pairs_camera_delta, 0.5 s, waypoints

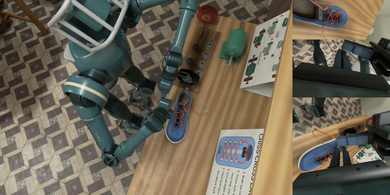R 102 26 1081, 34 -35 87, 23 -87 -44, 10. L 79 5 1090, -18 78 60, -33 52 -79, 3. Base. Camera 1252, -10 -32 -94

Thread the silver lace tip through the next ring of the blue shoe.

R: position x=-4 y=+5 z=-9 rotation rx=-0.1 ry=+0.4 rz=-0.2 grip=-1 | L: position x=+0 y=+0 z=+1 rotation rx=-0.1 ry=+0.6 rz=+0.3 grip=-2 | base forward=+0 left=+0 turn_left=+0.0
